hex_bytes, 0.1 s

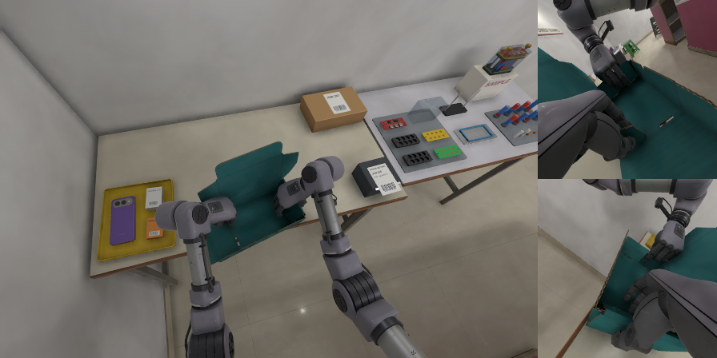R 111 781 313, 6 100 2, -96 7 -27, 43, tips 15 14 125, 24 81 126, 5 63 124, -12 64 121, -27 38 60. L -91 778 264, 7 99 9, -90 10 -43, 0, tips 14 -38 123, 21 -50 126, 5 -45 62, -12 -43 55, -28 -40 51. Base. Camera 1634, 5 88 48, 100 -5 0

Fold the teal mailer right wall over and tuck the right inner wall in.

800800800800800800DC48008008007FE7D67F1800800800800800800800800800800800800800800800FE9800800800800800800800800800800800800800800800800800800
